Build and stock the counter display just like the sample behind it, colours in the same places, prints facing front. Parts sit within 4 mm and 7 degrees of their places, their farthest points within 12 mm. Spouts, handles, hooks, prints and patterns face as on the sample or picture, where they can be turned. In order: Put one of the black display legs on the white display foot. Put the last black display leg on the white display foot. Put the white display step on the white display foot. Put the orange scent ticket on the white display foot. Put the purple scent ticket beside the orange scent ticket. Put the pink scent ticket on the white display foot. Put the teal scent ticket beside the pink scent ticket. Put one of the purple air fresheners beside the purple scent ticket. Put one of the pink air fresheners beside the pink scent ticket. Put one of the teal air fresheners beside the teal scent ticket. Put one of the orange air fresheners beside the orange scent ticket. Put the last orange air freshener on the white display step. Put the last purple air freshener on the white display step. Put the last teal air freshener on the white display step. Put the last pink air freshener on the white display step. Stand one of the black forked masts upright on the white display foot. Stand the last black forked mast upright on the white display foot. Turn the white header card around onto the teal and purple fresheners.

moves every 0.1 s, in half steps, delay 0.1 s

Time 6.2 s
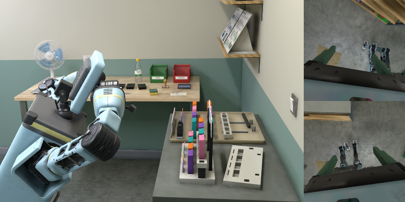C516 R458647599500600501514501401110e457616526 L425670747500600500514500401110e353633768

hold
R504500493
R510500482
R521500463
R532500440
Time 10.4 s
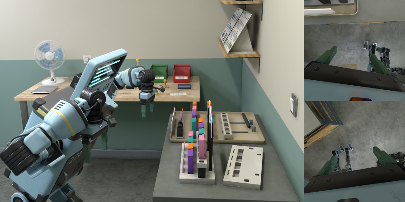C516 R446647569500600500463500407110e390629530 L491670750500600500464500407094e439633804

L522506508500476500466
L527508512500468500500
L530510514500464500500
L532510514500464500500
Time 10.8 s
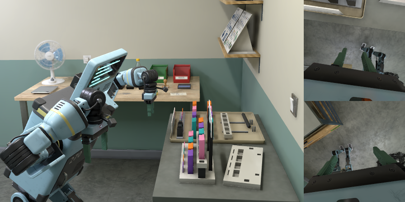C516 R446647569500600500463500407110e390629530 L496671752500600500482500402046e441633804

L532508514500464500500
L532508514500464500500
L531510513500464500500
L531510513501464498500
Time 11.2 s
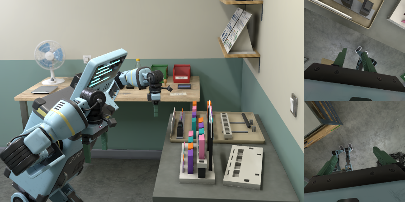C516 R446647569500600500463500407110e390629530 L503673755500600500509500400046e444632803

L531508516501464498500
L531508516500464500500
L531510513500464500500
L531510513500464500500
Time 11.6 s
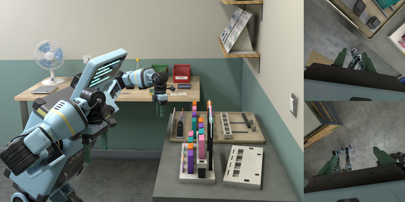C516 R446647569500600500463500407110e390629530 L510675759500600500537500407046e447632802

L531510513501464498500
L531508516501464498500
L532508514498464499500
L532510514498464499500
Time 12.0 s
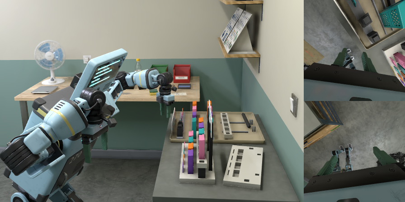C516 R446647569500600500463500407110e390629530 L516677762500600500561500421046e451633802

L531510513500464500500
L531508513500464500500
L532508514500464500500
L532510514501464498500
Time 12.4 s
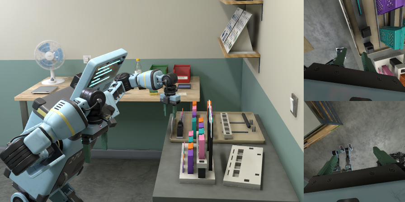C516 R446647569500600500463500407110e390629530 L523679765500600500580500441046e455635801

L531510513501464498500
L531508513500464500500
L530508514500464500500
L528508513500466500500
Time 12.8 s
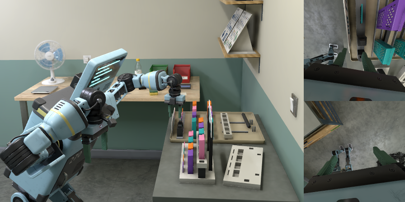C516 R446647569500600500463500407110e390629530 L530682768500600500594500465046e460635799

L525508511500472500500
L518506507501480498500
L512502505501488498500
L506500502
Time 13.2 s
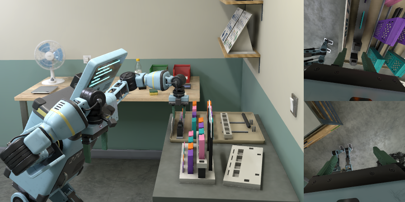C516 R446647569500600500463500407110e390629530 L535683771499600500599501485046e463633797

hold
L500500500498500499500
hold
L500500500500500500500
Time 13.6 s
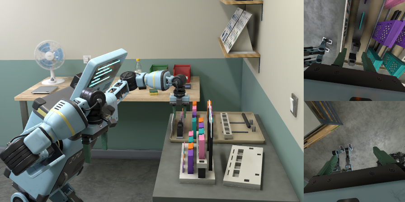C516 R446647569500600500463500407110e390629530 L536683771500600500599500488046e463632796

hold
hold
L502508501
L502520504
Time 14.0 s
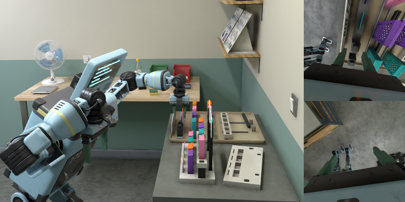C516 R446647569500600500463500407110e390629530 L536683771500600500599500488046e463632796

L503536505502498501500
L506550505
L505552504
L502544501
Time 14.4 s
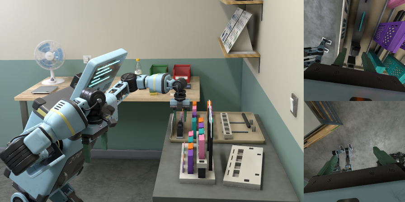C516 R446647569500600500463500407110e390629530 L537691772500600501599500489046e464635797

L500532500
L500522500
hold
hold
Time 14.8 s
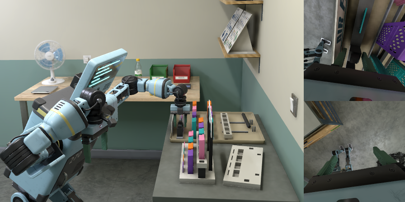C516 R446647569500600500463500407110e390629530 L537698772500600501599500489046e464639798

L500500500
L500500500500500500460
L500500500500500500460
L500500500500500500460
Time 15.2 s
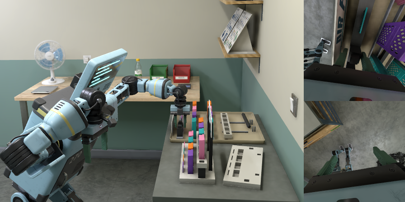C516 R446647569500600500463500407110e390629530 L537699772500600501599500489034e464639798

hold
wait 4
L500490500
L500476500
L500458500
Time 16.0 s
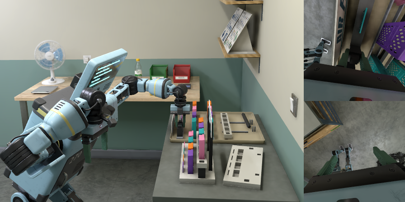C516 R446647569500600500463500407110e390629530 L537698772500600501599500489031e464639798

L500450500
L500456500
L498470499
L500484500
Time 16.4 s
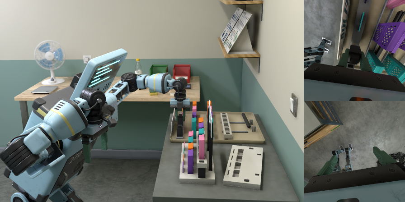C516 R446647569500600500463500407110e390629530 L537688772500600501599500489031e464634797

hold
hold
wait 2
R500496500 L500496500
R500486500e496486502 L500486500e497486500
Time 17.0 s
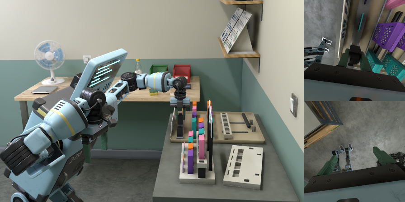C516 R446647569500600500463500407110e390629530 L537687772500600501599500489031e464633796

R499472502e495470503 L500472500501500498500e496468499
R499460502498500499500e495462503 L500460500500500497500e497454497
R498452499e499458504 L498452499e495448496
R498452499e499458504 L500450500e498448496
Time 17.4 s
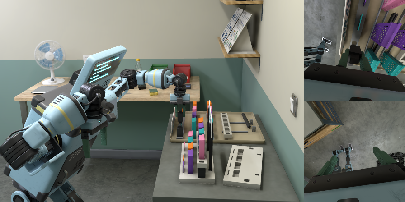C516 R446641569501600500463500407110e389623531 L537681772501600501599499489031e463627796

R499458502e497460503 L500456500e498450496
R499460502e497460503 L500460500e498452496
R500458500501500498500e497460503 L500458500e497452497
R500456500e495458503 L500456500e497448497
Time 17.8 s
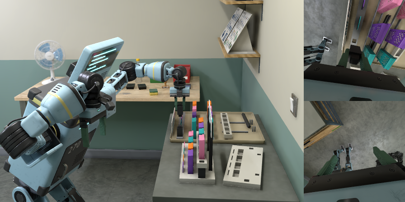C516 R445632569501600499463500407110e389614532 L537672772501600501599499489031e463616795

R499458502498500499500e495456503 L500458500498500499500e497446497
R497456500e496456505 L500456500e495442496
R498454499e495456506 L500454500e497440495
R500458500e495456506 L500456500e498442493
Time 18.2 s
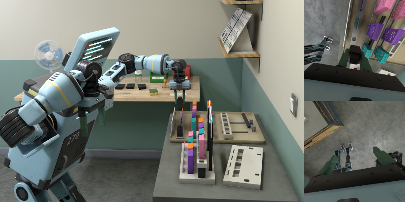C516 R445621569502600499463500407110e388604533 L537661772502600500599498489031e462604794

R500460500e495460506 L500460500e498442493
R502462501e494460508 L500460500e498440490
R503468500e494462508 L501468498e500442487
R504482498502500501500e491468508 L501484498502500501500e504450485
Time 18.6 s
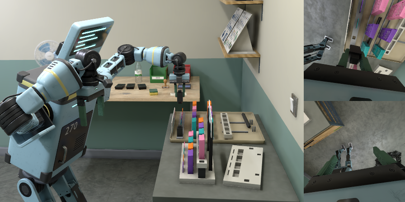C516 R445612569502600499463500407110e387595535 L537651772502600500599498489031e461590792

R505496497503500503500 L501498498e506470490
R504506498 L500506500502500501500
hold
L500496500500500500500
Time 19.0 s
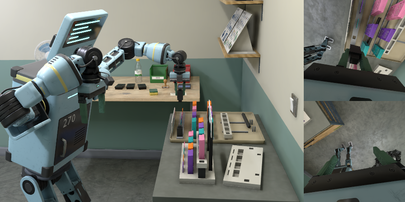C516 R446610569500600501463500407110e386590536 L537650772500600501599500489031e463583790

R497494500498500499500
hold
R500498500 B503500495
B509500484
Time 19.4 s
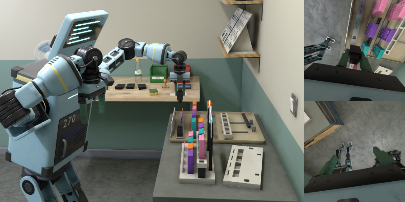C516 R446610569500600500463500407110e386590536 L537650772500600501599500489031e463584790

L503498500 B517501470
B525501457
B531501446
B536501437
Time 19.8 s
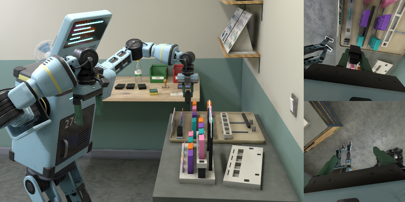C516 R443610562500600500455500411110e381590534 L550650757501600501598500481031e478584781

B540501431
B541501428
B541501428
B540501431
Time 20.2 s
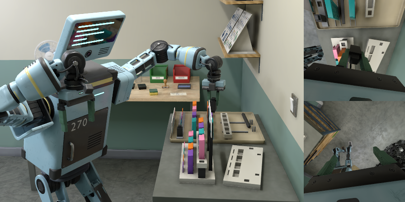C516 R435610546500600500438500422110e368590531 L580650715500600501592500461031e514583753

B536501436
B531501444
B525501455
B518501468
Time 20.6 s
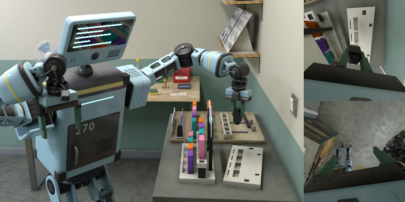C516 R424610532500600500424500436110e355590531 L600650669500600501583500444031e542583720

B511501482
hold
hold
hold
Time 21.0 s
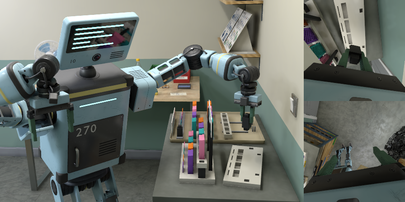C516 R420610528500600500420500441110e351590532 L604650653501600501579500439031e550583708

hold
hold
L499508492500498500500
L497518482500496500500
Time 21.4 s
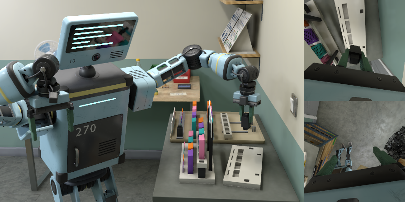C516 R420610528500600500420500440110e351590532 L604650654501600501579500439031e549583708

L495534469500490500500
L492548454500486500500
L491562440500484500500
L490572431498482499500
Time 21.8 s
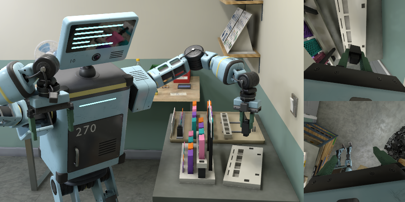C516 R420610529500600500420500440110e351590532 L603657648501600501583500444031e551584702

L490574431498480499500
L490574431497480500500
L488574430499480502500
L488572430500480500500
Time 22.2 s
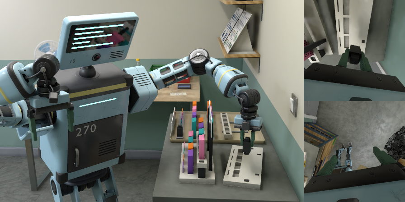C516 R420610528500600500420500440110e351590532 L600673633501600501590500457031e555586687

L489566438498482499500
L492558451498486499500
L496542471498492499500
L499528489
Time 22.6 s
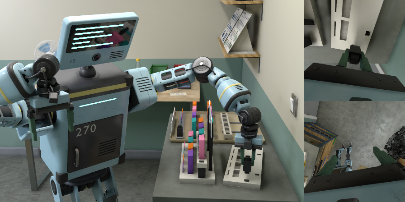C516 R420610528500600500420500440110e351590532 L598688620500600501595500469031e557593671

L501514498
L500504500500500500500
hold
hold
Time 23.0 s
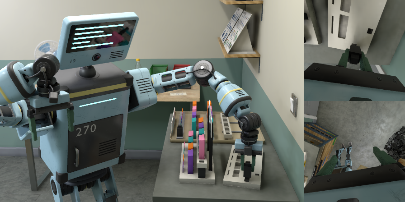C516 R420610529500600500420500440110e351590532 L598692618501600501596499471031e557595669

hold
hold
hold
L502498501
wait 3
L499502502
L497506503
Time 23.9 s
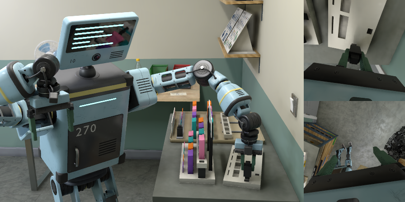C516 R420610528500600500420500440110e351590532 L598691618501600501596499471031e557595669

L497508503
L497510503
L499510502
L500512500
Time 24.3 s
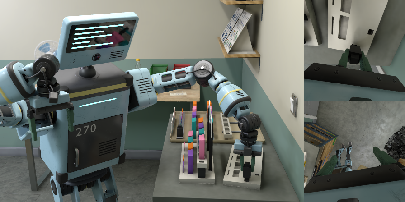C516 R420610528500600500420500440110e351590532 L598693619501600501596499471031e558596669

L500510500
L500510500
L500512500
L500514500
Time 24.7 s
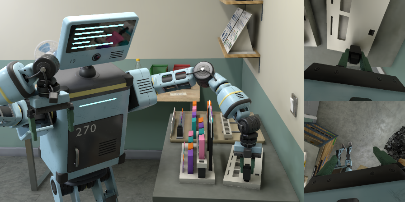C516 R420610528500600500420500440110e351590532 L598695619501600501596499471031e558597669

L499516502
L499518502
L500520503
L500520503
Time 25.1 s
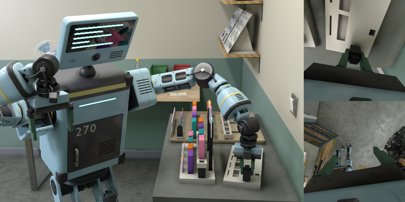C516 R419610528500600500420500440110e351590532 L598697619501600500596499471031e558598668

L499516502
L499514502
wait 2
L499506502
L499502502500500500511
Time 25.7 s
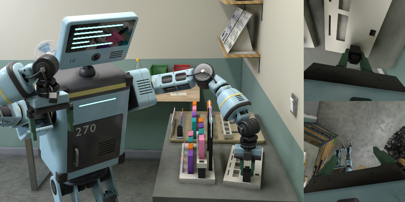C516 R419610529500600500420500440110e351590532 L598698619501600501596499471031e558599668

L499500502
hold
hold
L500498500500500500504
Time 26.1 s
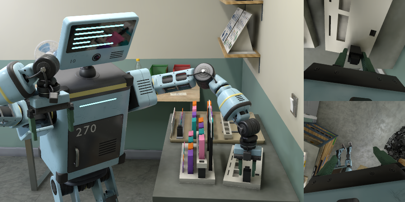C516 R420610528500600500420500440110e351590532 L598698619501600501596499471042e558598668

L501488498
L500476500
L500458500
L500444503
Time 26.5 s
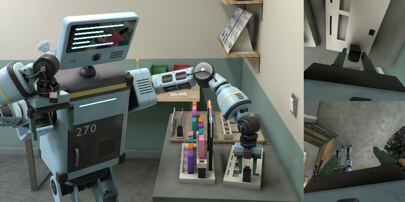C516 R420610528500600500420500440110e351590532 L598695619501600500596499471046e558597669

L500438513
L501442527
L500458547502498501500
L501474567
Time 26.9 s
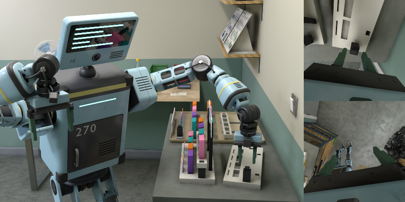C516 R420610528500600500420500440110e351590532 L598682622501600500596499471046e556589675

L502488588500496500500
L502496601
L502500606500496500500
L502500606
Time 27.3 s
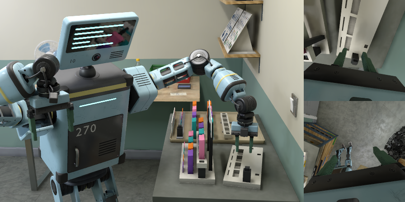C516 R420610528500600500420500440110e351590532 L598679640501600500596499473046e555586692

L501500605502498501500
L500500602502498501500
L502500601502496501500
L502498601
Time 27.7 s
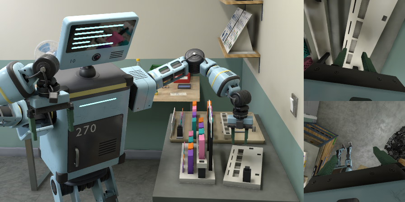C516 R420610528500600500420500440110e351590532 L598679663501600500597499475046e550590713

L502498603501496498500
L502498606501496498500
L502498609502496501500
L502498609502496501500
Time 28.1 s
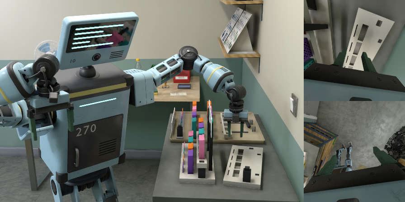C516 R420610528500600500420500440110e351590532 L598679685501600500597499477046e542587725

L501500608
L501500608501496498500
L502498606500496500500
L501498605502496501500
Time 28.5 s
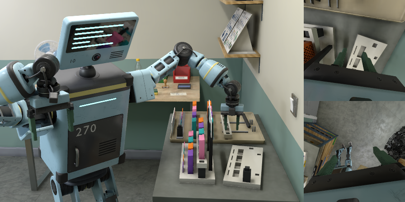C516 R420610528500600500420500440110e351590532 L598678706500600500598500479046e536583731

L492500600
L480498593500498500500
L458496577500496500500
L436496564
